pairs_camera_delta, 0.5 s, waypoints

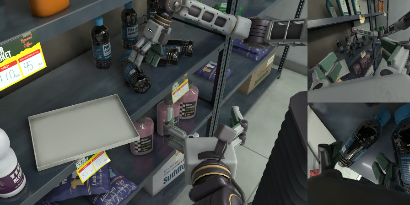R -38 -149 1126, -41 84 35, 56 -7 83, 92. L 96 28 614, 3 -60 80, 100 -2 -5, 112. Camera 698, 0 -76 -65

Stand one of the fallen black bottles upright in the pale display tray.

R: position x=-27 y=+5 z=-2 rotation rx=-0.2 ry=+27.7 rz=-5.3 | L: position x=+0 y=+0 z=+0 rotation rx=+0.0 ry=+0.0 rz=+0.0
